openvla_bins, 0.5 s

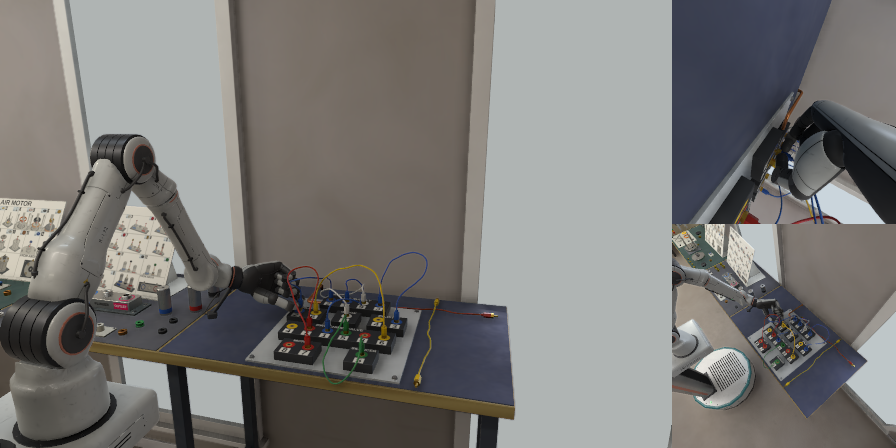R -95 230 1391, 90 39 -20, 28 -14 95, 0, tips 27 53 155, 26 78 157, 9 64 89, -14 61 80, -31 59 73. Base. Camera 1477, -2 -97 -26

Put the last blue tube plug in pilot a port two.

128 121 127 141 123 152 5 126 110 136 124 146 136 128 128 128 128 128 128 128 128 128 128 128 128
